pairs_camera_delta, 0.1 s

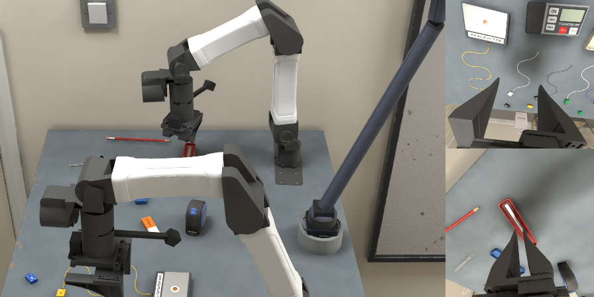R -83 -26 1894, 0 83 57, 93 22 -31, 13. L -184 253 1378, -7 80 59, -5 59 -81, 75. Camera 1146, 2 -81 -58

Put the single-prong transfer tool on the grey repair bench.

R: position x=-2 y=+11 z=+10 rotation rx=-0.1 ry=-9.5 rz=-6.5 | L: position x=+0 y=+0 z=+0
